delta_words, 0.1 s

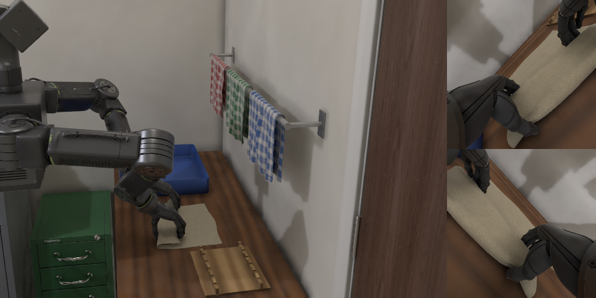R -150 765 1420, 6 100 2, 95 -6 32, 52, tips 13 7 105, 18 72 106, 3 72 106, -11 72 102, -23 74 92. L -178 765 1581, 6 100 0, -99 6 -8, 65, tips 12 0 105, 18 -78 106, 3 -78 105, -11 -78 102, -23 -78 91. Base. Camera 781, 1 33 94, 100 -2 0

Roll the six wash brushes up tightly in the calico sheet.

R right 1 up 2 tipaway 0 open 13t500492500i500508500m500508500r500508500l500506498 L right 1 up 2 tipaway 0 open 5t500502500i500497500m500497500r500497500l500497499
